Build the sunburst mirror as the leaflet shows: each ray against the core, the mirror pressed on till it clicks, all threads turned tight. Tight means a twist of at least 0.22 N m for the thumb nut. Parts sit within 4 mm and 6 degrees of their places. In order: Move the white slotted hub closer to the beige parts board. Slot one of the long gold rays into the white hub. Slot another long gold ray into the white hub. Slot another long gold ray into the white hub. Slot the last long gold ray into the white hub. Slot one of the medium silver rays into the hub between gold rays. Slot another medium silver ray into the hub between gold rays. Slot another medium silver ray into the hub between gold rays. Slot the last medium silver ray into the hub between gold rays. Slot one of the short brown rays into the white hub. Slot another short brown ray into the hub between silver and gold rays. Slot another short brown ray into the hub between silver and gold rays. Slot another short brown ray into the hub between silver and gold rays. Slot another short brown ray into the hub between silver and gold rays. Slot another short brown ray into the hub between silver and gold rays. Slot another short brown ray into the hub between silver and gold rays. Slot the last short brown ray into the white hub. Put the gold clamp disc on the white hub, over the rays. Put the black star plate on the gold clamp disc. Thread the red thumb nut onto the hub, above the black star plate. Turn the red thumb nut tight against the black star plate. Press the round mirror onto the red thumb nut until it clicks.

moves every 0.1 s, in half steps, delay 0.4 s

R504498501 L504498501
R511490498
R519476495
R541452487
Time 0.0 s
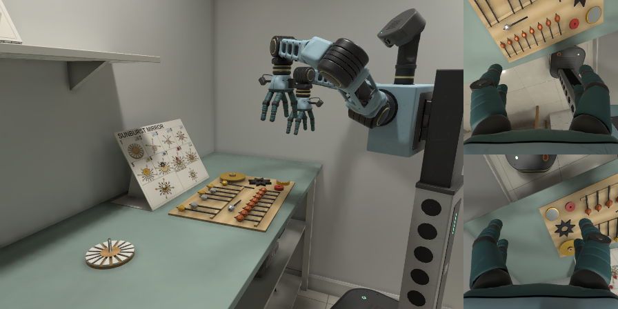C514 R570559585500600500431500428112t519434631i519566631m481566631r481434631e634514627 L539537522500600500569500572112t519566631i519434631m481434631r481566631e565497452

R567428480
R588410474
R599402470e544438516
R593412473e545432511
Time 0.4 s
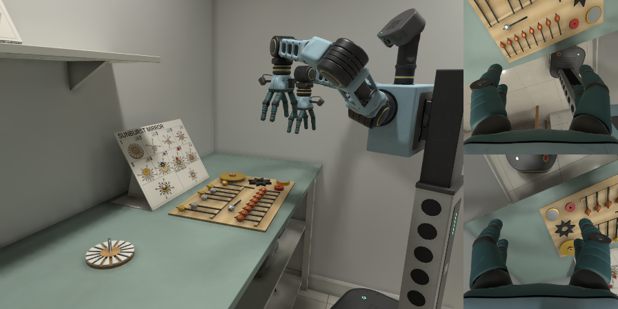C514 R572557584500600500431500428112t519434631i519566631m481566631r481434631e634513627 L539537522501600500569500572112t519566631i519434631m481434631r481566631e565497452

R574430477e536442503
R548454485 L502500498
R526476493
hold
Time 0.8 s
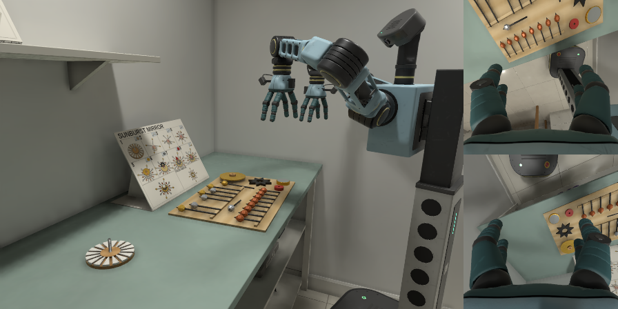C514 R584544581499600501431500428112t519434631i519566631m481566631r481434631e639508630 L539537522501600500569500572112t519566631i519434631m481434631r481566631e565497452

hold
hold
hold
hold
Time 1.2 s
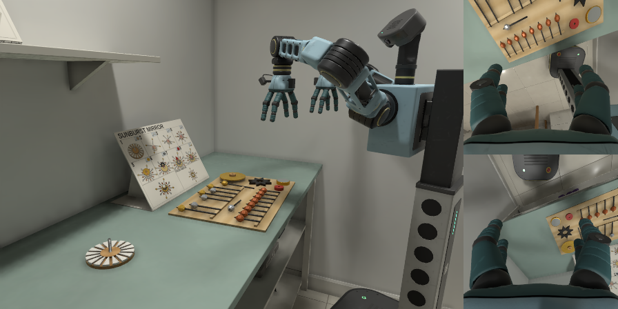C514 R591537578500600501431500428112t519434631i519566631m481566631r481434631e644500631 L539537522501600500569500572112t519566631i519434631m481434631r481566631e565497452

hold
R506498499
hold
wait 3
B500501499
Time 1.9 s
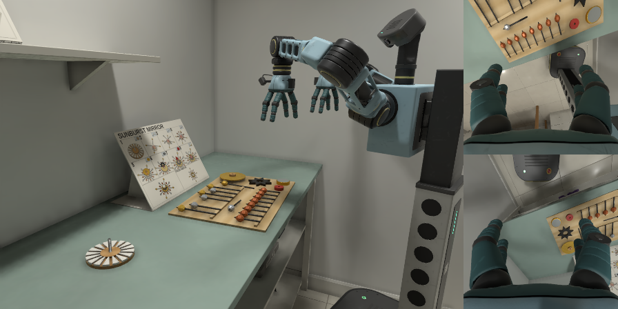C514 R592536578500600500431500428112t519434631i519566631m481566631r481434631e644500631 L539537522501600500569500572112t519566631i519434631m481434631r481566631e565497452

B499506495
B497515487
B494526478
B492536469
B491545462
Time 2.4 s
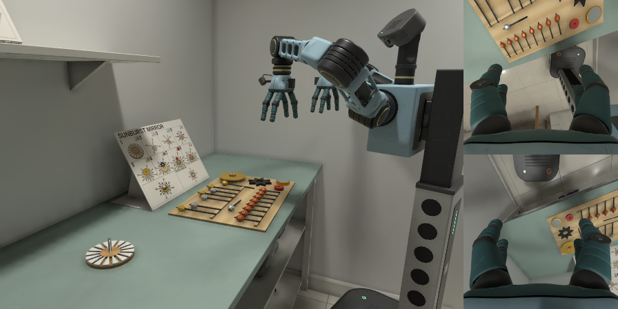C514 R592536578500600500431500428112t519434631i519566631m481566631r481434631e644500631 L539537522501600500569500572112t519566631i519434631m481434631r481566631e565497452

B490552455
B489557451
B488561447
B488563446
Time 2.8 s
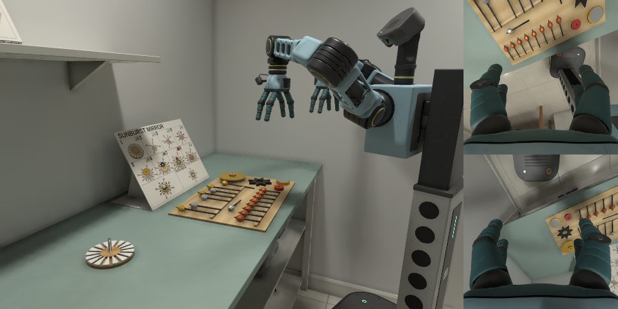C514 R590536574500600500427500432112t519434631i519566631m481566631r481434631e645500623 L534537521500600499573500568112t519566631i519434631m481434631r481566631e556497449

B489563446
B489560449
B490556452
B490550457
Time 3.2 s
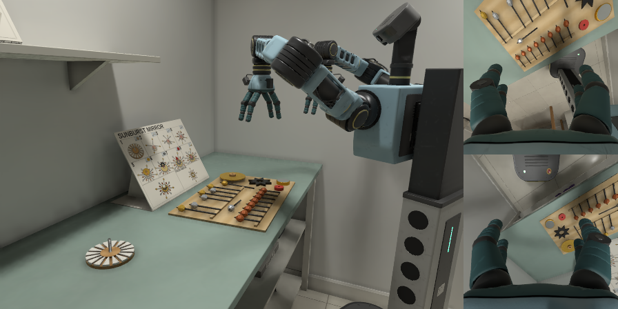C514 R583536563500600500418500443112t519434631i519566631m481566631r481434631e645500605 L520537518500600500582500557112t519566631i519434631m481434631r481566631e532497444

B492542463
B493533471
B495524479
B497513489
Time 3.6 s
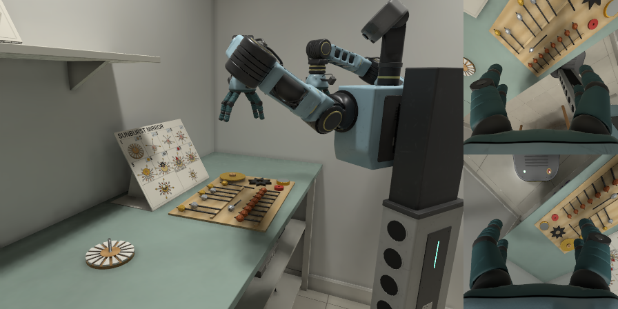C514 R574536553501600500410501455112t519434631i519566631m481566631r481434631e642500585 L505538518501600500590500544112t519566631i519434631m481434631r481566631e507497443

hold
hold
hold
hold
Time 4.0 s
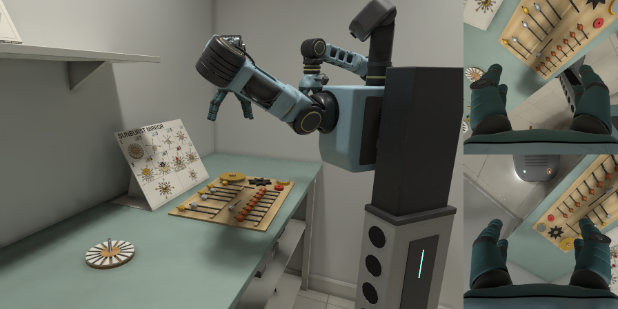C514 R569536547500600500407501464112t519434631i519566631m481566631r481434631e639500574 L496537519501600500593500536112t519566631i519434631m481434631r481566631e492497444

hold
hold
hold
hold
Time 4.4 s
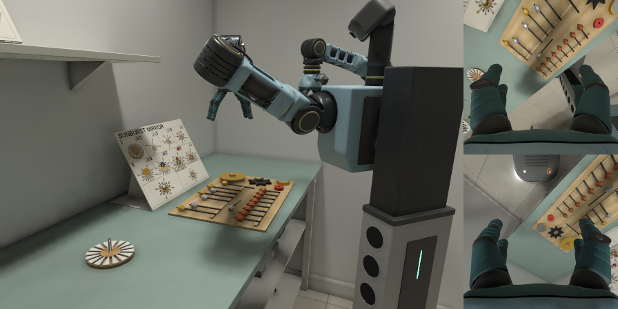C514 R569536548500600500407500464112t519434631i519566631m481566631r481434631e638500573 L497537519500600499593500536112t519566631i519434631m481434631r481566631e490497444

hold
Lt500505498i500495498m500495498r500505498
Lt500514493i500486493m500486493r500514493
Lt500523486i500477486m500477486r500523486
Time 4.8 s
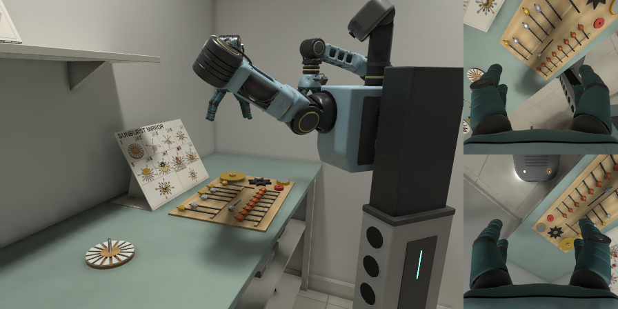C514 R568536547500600500407501464112t519434631i519566631m481566631r481434631e638500573 L496537519500600500593500536112t519566631i519434631m481434631r481566631e490497444

Lt500522484i500477484m500477484r500523484
Lt500515488i500483487m500483487r500517487
Lt500507494
hold
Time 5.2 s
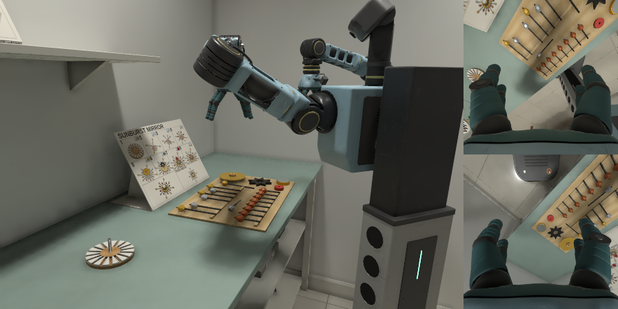C514 R568536547500600500407500464112t519434631i519566631m481566631r481434631e638500573 L496537519500600500593500536112t519572629i519429629m481429629r481571629e490497444

Li500499499m500499499r500501499
L501500496t500493505i500506505m500506505r500494505
L494506489t500487509i500513509m500513509r500487509
L482514476t500487509
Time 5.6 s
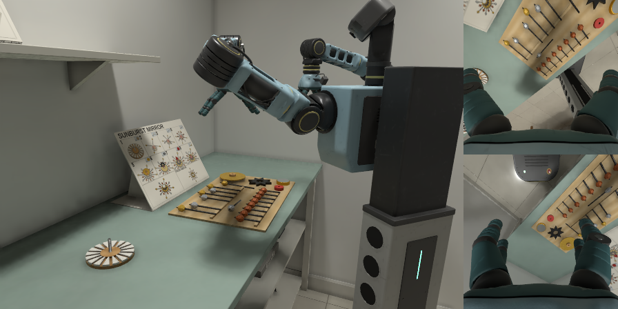C514 R569536547500600500407500464112t519434631i519566631m481566631r481434631e638500573 L496537519500600500593500536112t519593614i519407614m481407614r481593614e490497444

L458530451t500488508i500511507m500511507r500489507e500544455
L435546427t500497502i500509506m500509506r500491506e521538431
L413564402t500496502i500502501m500502501r500498501e550522410
L398578385t500497501i500504502m500504502r500496502e571504404
L390592373
